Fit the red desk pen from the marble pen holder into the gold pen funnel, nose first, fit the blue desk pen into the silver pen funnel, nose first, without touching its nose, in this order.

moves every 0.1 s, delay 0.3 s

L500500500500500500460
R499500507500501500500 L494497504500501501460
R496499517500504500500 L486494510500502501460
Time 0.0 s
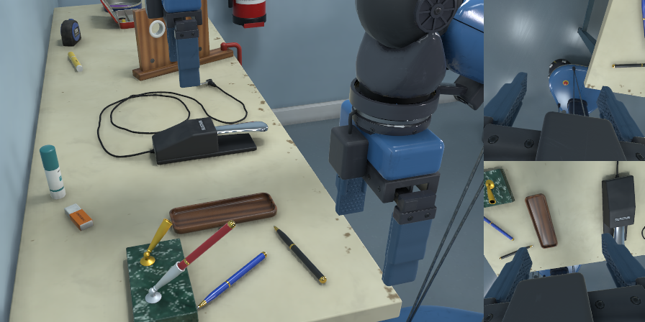C532 R476577445500600500475500597094e550537470 L529584355500600500475500597094e602551376

R493500527500506500500 L476490517500503502500
R491500534500507500500 L467487523499504503460
R492500532500507500500 L461485526499504504468
R494500524500506500500 L459484528500504504500
R497500514 L459483528500505504500
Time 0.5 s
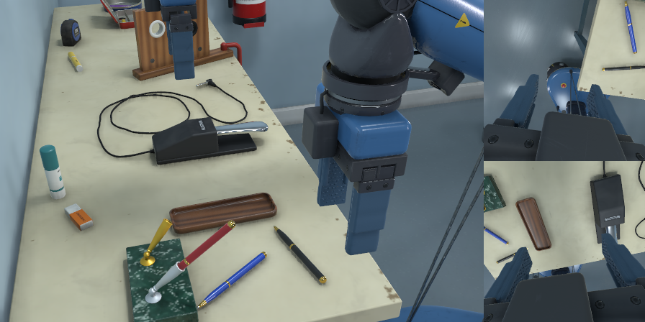C532 R473577456500600500483500599094e549537475 L519580361497600499479500598054e595548377

R499499505500501500500 L460483527499505504500
L462484526500504504500
L464486524500504504500
L471488520500504504500
L479491514500503503500
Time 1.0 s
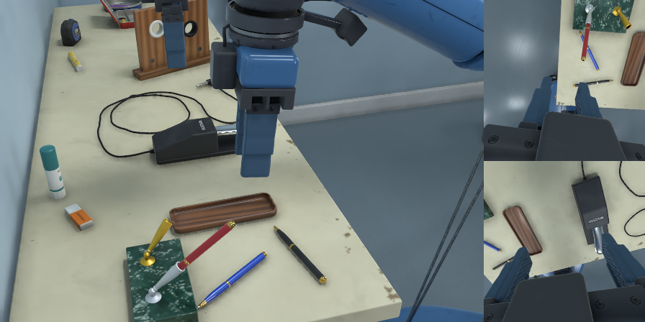C532 R471577463500600500489500599094e548537478 L498572375490600498487500599034e581542380

L488495508
L496497503
hold
hold
hold
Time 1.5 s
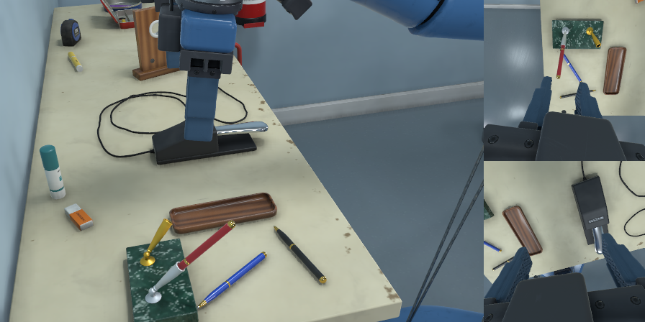C532 R471577463500600500489500599094e548537477 L486567384486599499492500600034e570534383

L500500500
R500501501 L500501500
R500506501e500506500 L500505500e501506500
R501513500e500514500 L500513500e500514500
R501520499e501520500 L500520500e501520500
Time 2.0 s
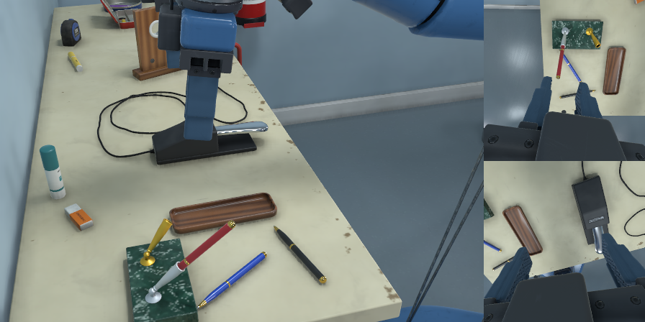C532 R471577463500600500489500599094e548537478 L486567383486599499492500600034e570534383

R500525499e501521500 L500525500e502522500
R499525500e501521500 L500525500e502522500
R500521501e500520500 L500521500e501521500
R501519501e500520500 L500519500e500520500
R501516500e500520500 L501517500e500520500
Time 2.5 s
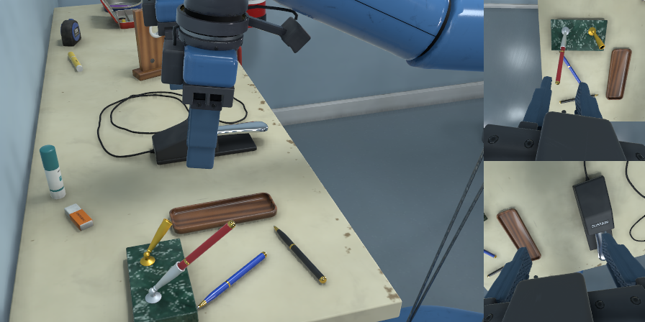C532 R471588463500600500489500599094e548547478 L486579383486599499492500600034e571544383

R500510500e499517499 L501510500e499517500
L500503500
R500500500
hold
hold
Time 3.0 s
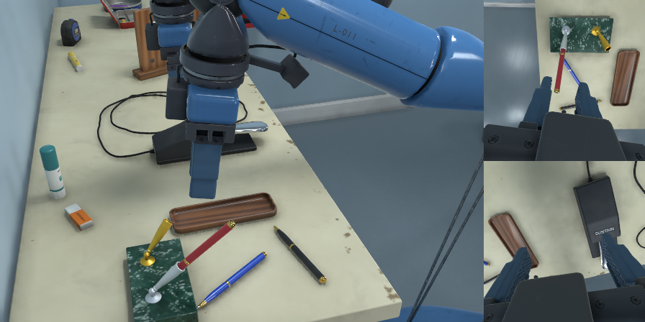C532 R471595463500600500489500599094e548556478 L486586383486599499492500600034e570553383

hold
L500511499500500498500
L500523498500500496500
L499532497500500494500
L499536497501500493500
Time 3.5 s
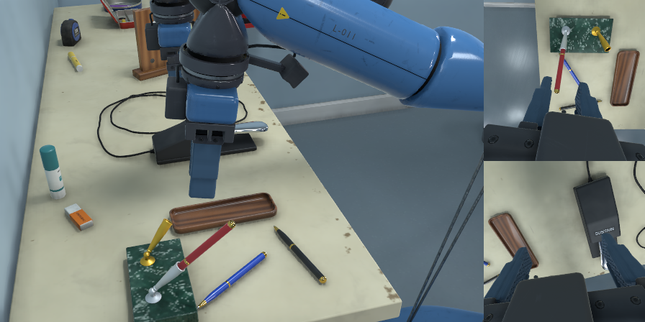C532 R472595463500600500489500599094e548556478 L486588383487599499492500600034e570553383

L499535498
L499530499500501498500
L500521500
L500513500
L500507500
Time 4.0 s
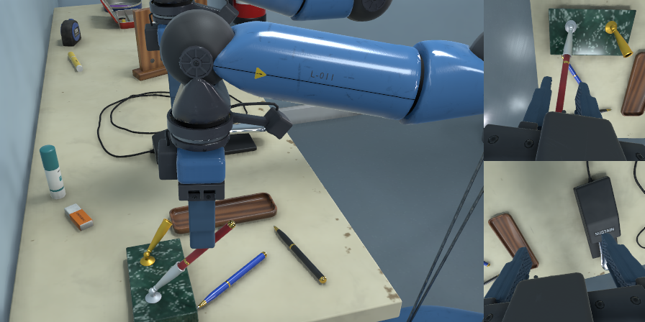C532 R471595463500600500489500599094e548556478 L485606382497600500492500600034e567550383

hold
hold
L501499500500500501466
hold
hold
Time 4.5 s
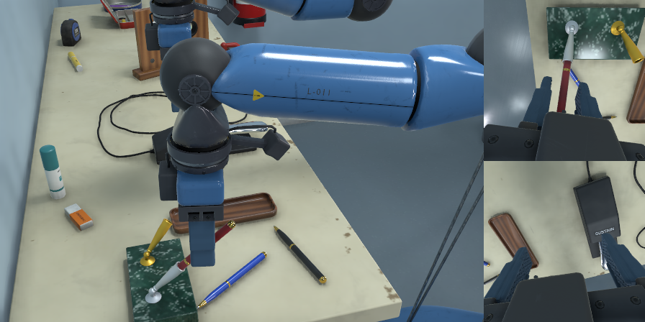C532 R471595463500600500489500599094e548556478 L485610382496600500493500600034e567550383

hold
hold
hold
hold
hold
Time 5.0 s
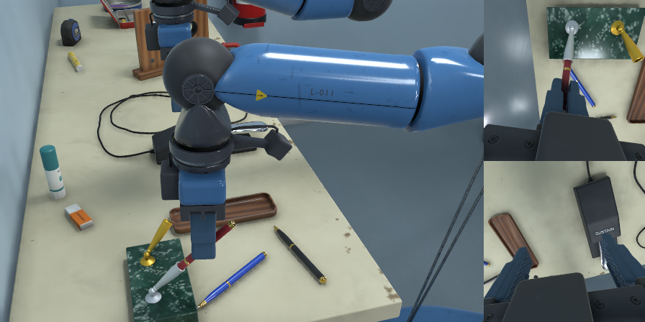C532 R471595463500600500489500599094e548556478 L485610382496600500493500600009e568551383

L507493501
L515485502
L520481502
L521479503500499499500
L517481510500495499500
L510486519500491499500
L501492527500487499500
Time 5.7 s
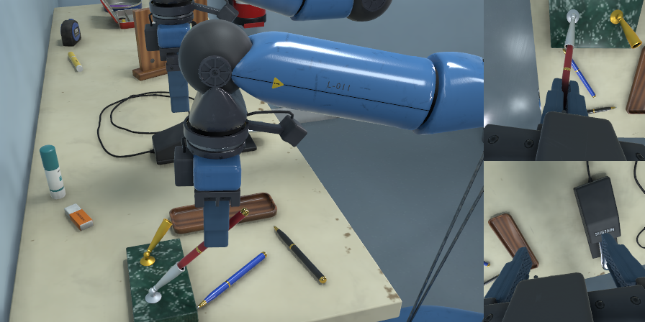C532 R471595463500600500489500599094e548556478 L492603383495600500492500600009e575556383

L494497532500484499500
L491498533500483500500
L490498533501483500500
L490499533501483500500
L490499533500484500500
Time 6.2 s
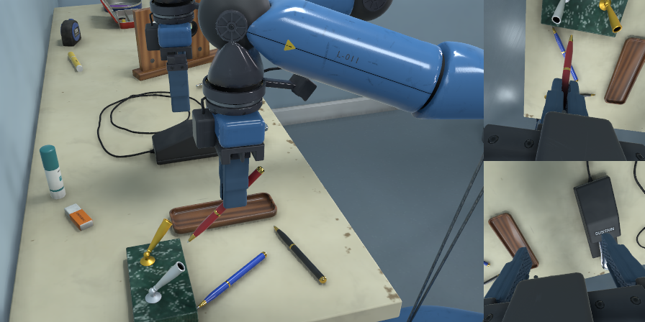C532 R471595463500600500489500599094e548556478 L494598396497600499470500595009e573555389

L490499530500485500500
L490500524501487500500
L490505512501492500500
L490509501500496500500
L494506497
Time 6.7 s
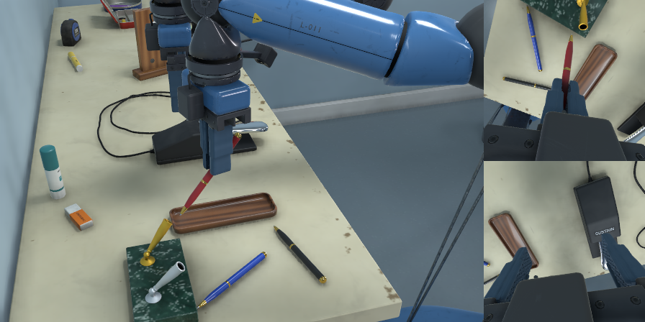C532 R472595463500600500489500599094e548556478 L488598412498600498445501583009e567549396

hold
hold
hold
hold
hold
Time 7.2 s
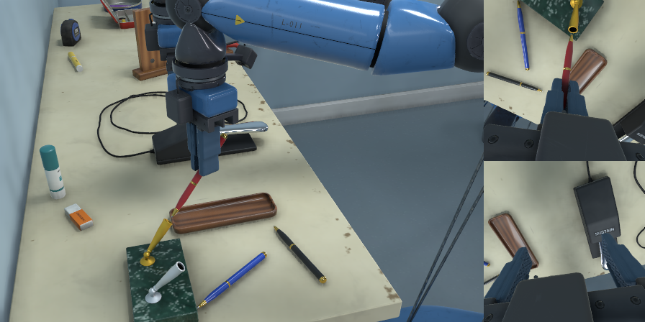C532 R471596463500600500489500599094e548556478 L484600414498600498438500578009e564545398

L497503498
L494507496
L493508495500500501500
L494508494
L493509494
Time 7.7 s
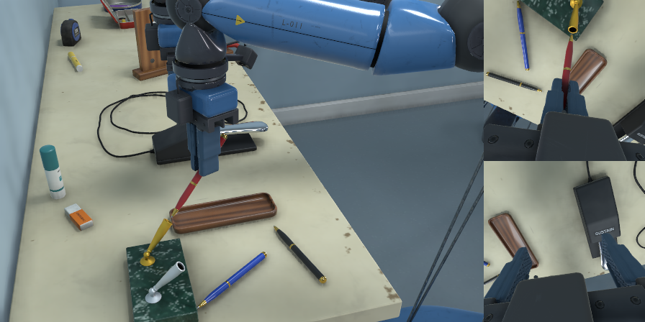C532 R471595463500600500489500599094e548556478 L484601414498600498438500578009e562544397

L492509494
L492509494
L493508495
L495507496
L496505496
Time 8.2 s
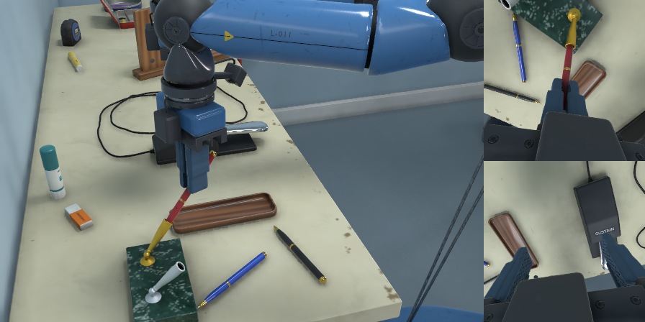C532 R471595463500600500489500599094e548556478 L480607411498600498438500578009e559540396

hold
hold
hold
L501500500500500500525
hold
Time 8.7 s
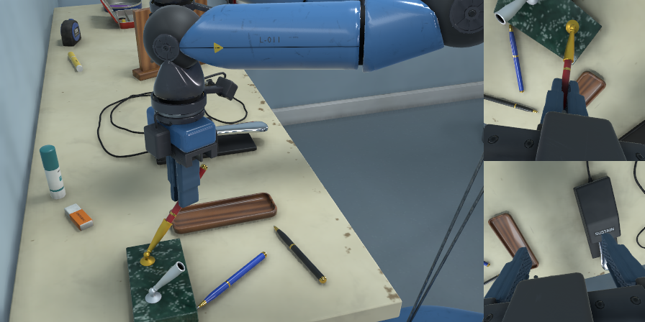C532 R471595463500600500489500599094e548556478 L477610409497600498438500578009e556537396

hold
hold
hold
L500499500
hold
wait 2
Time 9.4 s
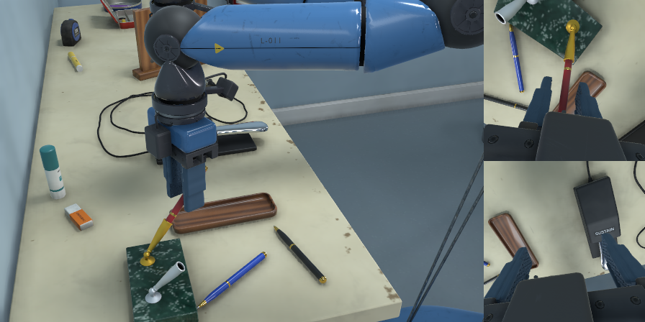C532 R471595463500600500489500599094e548556478 L477610409497600498438500578034e557537396

hold
L500489500
L501478500
L505470499498499502500
L509467498495498504500
L515472496492497507500
L519480493490496510500
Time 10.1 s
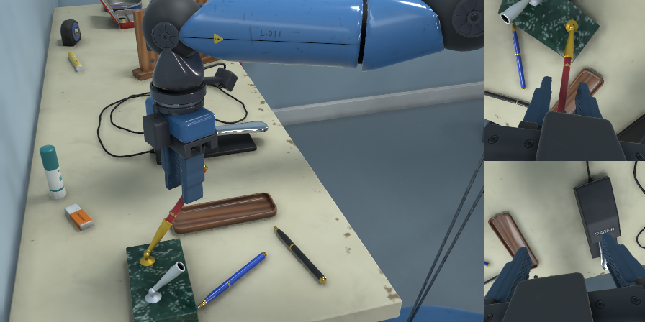C532 R471596463500600500489500599094e548556478 L478603408497600498438500578034e559541396

L521490491489496512500
L521498491489496512500
L520514492489496511500
L518529492489496510500
L517539493490496510500
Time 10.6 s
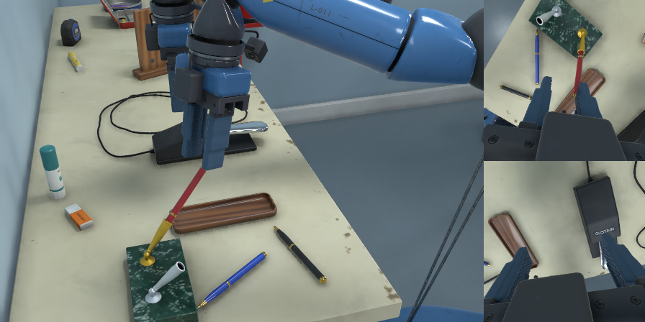C532 R472595463500600500489500599094e548556478 L487592405480596481433501574034e576556397

L516541494491496509500
L515539494492497508500
L513534495494498508500
L511526496495498506500
L507517498497499504500
